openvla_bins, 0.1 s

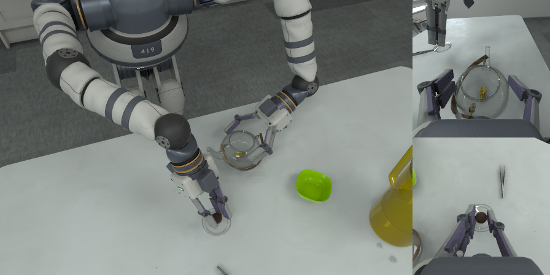R 23 171 712, 37 79 49, -66 59 -46, 24. L 88 19 853, -73 68 9, -51 -62 59, 105. Camera 744, 0 -61 -79

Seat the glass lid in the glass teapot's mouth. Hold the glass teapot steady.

130 119 126 128 128 128 40 128 128 128 128 128 128 219
